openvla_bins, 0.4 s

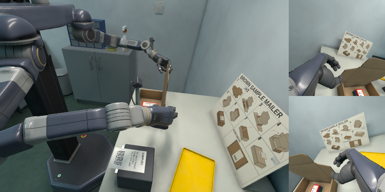R 78 52 561, 18 -5 98, 97 18 -16, 22, tips 15 28 125, 23 66 126, 6 66 125, -10 40 66, -21 39 59. L 124 -150 863, -3 90 -44, -100 -5 -3, 22, tips 15 -29 124, 23 -65 125, 6 -65 125, -10 -40 66, -21 -39 59. Base. Camera 1319, 6 -83 -56

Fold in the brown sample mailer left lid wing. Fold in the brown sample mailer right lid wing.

129 129 129 128 128 128 62 128 128 128 128 128 128 128 128 128 128 128 128 128 128 128 129 130 128 128 128 128 61 128 128 128 128 128 128 128 128 128 128 128 128 128 128 128 128 128 128
